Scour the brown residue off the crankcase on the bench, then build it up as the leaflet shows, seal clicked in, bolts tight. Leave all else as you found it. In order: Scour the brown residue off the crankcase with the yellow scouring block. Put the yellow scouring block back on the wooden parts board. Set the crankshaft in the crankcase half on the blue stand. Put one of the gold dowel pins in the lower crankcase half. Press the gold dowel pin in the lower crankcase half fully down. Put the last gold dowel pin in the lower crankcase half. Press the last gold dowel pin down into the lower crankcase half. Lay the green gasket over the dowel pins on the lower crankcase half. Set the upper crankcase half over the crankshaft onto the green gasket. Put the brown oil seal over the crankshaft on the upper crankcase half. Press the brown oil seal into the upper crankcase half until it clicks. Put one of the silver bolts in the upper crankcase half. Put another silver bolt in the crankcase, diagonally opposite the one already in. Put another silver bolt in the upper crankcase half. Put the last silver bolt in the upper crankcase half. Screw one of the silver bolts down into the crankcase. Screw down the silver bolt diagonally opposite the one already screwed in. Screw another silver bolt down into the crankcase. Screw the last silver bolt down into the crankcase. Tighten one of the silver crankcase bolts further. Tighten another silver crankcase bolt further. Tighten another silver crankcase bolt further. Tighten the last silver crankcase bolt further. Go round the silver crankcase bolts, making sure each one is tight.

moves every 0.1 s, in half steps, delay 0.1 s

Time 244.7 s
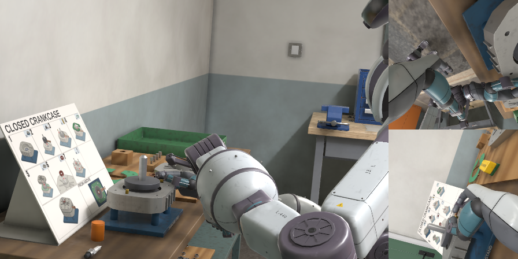C510 R482605656420478443441510580005t525539634i527574635m509555584e643653694 L523611636526516595487403520119t521514652i530370654m506370654e555590488

R504496503498498501500i499502500m500500507
R505492504
R507488505i500499500
R508482507m500500501
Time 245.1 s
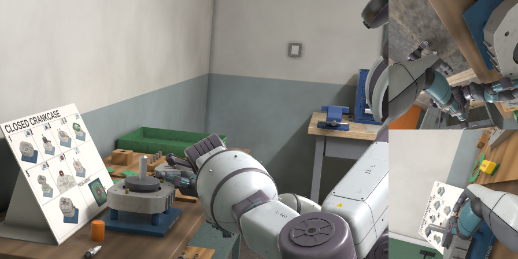C510 R483604656421477443440510579005t525541634i526577635m509555592e644653695 L523611636526516595487403520119t521514652i530370654m506370654e555590488

R512474509e503496517
R515470510e507498508
R518470513e508498507
R515478510505498502500e505496522
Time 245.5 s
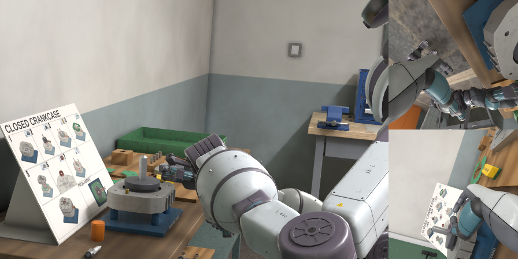C510 R485600658421477443440510579004t525541634i526576635m509555593e644653698 L523611636526516595487403520119t521514652i530370654m506370654e555590488

R507486508512494505500
R501492506517490509500
R501494506522486511500
R504494507526484510500
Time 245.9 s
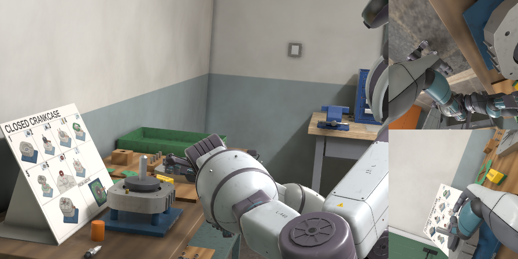C510 R487596660424479439437503578004t525541634i526576635m509555593e644651705 L523611636526516595487403520119t521514652i530370654m506370654e555590488

R502492508530482513500
R502492508531480515500
R502492508531480515500
R502492508533480514500
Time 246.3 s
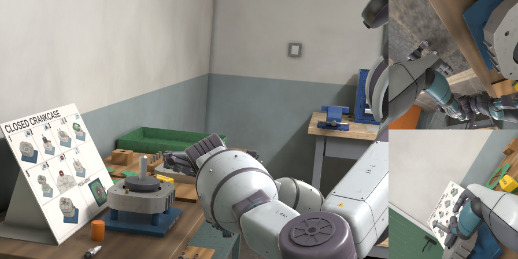C510 R488595660433486427429482568004t525541634i526576635m509555593e642645722 L523611636526516595487403520119t521514652i530370654m506370654e555590488

R502492508533480514500
R502490508533480514500
R502490508531482515500
R504490507531482515500
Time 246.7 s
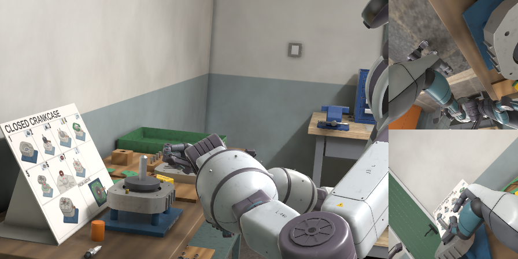C510 R489594662445498417423461552004t525541634i526576635m509555593e638636739 L523611636526516595487403520119t521514652i530370654m506370654e555590488

R503494505533480514500
R501490506533480514500
R501490506533480514500
R500492504533480514500e468448550
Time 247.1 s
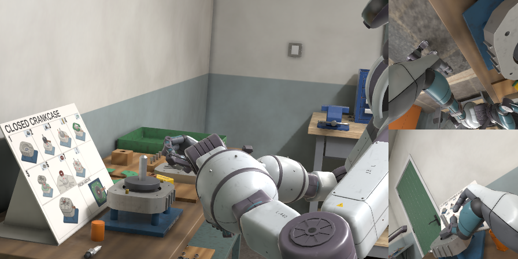C510 R490593663455513411423444531004t525541634i526576635m509555593e633625752 L523611636526516595487403520119t521514652i530370654m506370654e555590488

R499494503533480514500e467450544
R498494501533480514500
R498492501531480515500
R498492501531480515500
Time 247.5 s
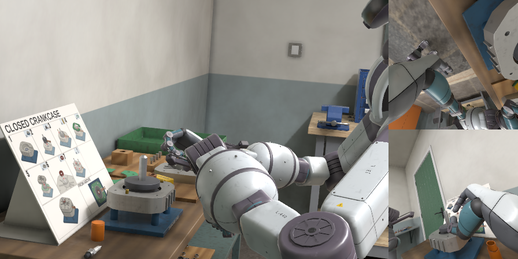C510 R490592663465529411427432506004t525541634i526576635m509555593e626615761 L523611636526516595487403520119t521514652i530370654m506370654e555590488

R499496498533482514500
R497494499533482514500
R496496497533480514500
R495496496533480514500
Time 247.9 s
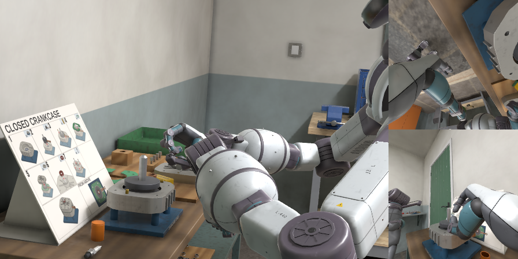C510 R490592663473546415435427481004t525541634i526576635m509555593e618605767 L523611636526516595487403520119t521514652i530370654m506370654e555590488

R494498497533480514500
R494498494533480514500
R492498493533482514500
R492500490533482514500
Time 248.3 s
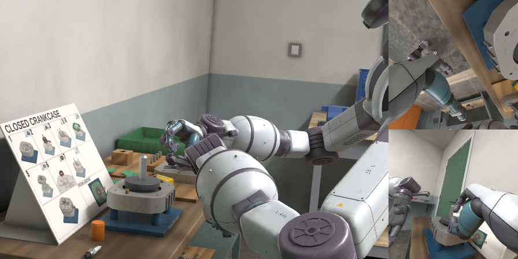C510 R489592663479562424447428456004t525541634i526576635m509555593e610596770 L523611636526516595487403520119t521514652i530370654m506370654e555590488

R492500490533482514500
R491502491533480514500e454478491
R490502490533480514500e451484486
R489504488532480512500e451478486
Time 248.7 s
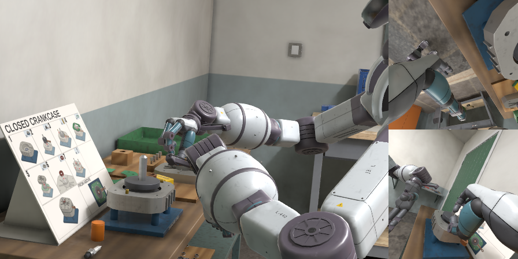C510 R488593662480576438461436434004t525541634i526576635m509555593e600589770 L523611636526516595487403520119t521514652i530370654m506370654e555590488

R489502488533482514500
R489502488533482514500
R490506487533482514500
R490504485531482515500
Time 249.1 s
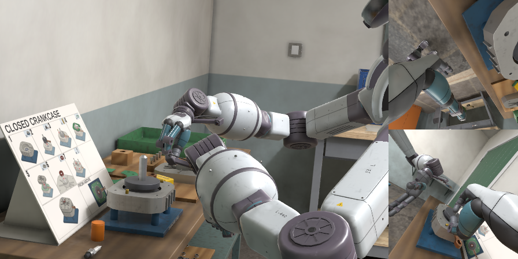C510 R485595660480586453476450417004t525541634i526576635m509555593e591584768 L523611636526516595487403520119t521514652i530370654m506370654e555589488

R490506485533482514500
R491506489533480514500
R492504490533480514500
R495508491533482514500
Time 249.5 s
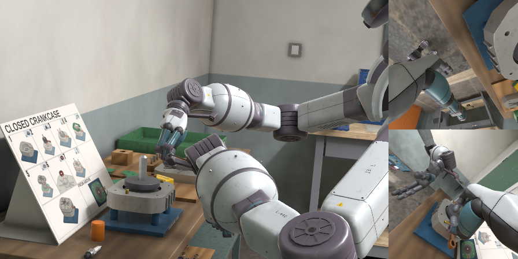C510 R483596658476593471492468406004t525541634i526576635m509555593e581578765 L523611636526516595487403520119t521514652i530370654m506370654e555589488

R494510490530482513500
R497514490527484512500
R497514495524486510500
R500512496518490508500
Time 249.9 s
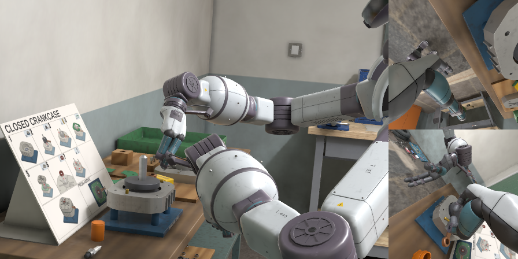C510 R482598657470594487507489401004t525541634i526576635m509555593e574572762 L523611636526516595487403520119t521514652i530370654m506370654e555589488

R501510497515492506500
R502506499509496504500
hold
hold
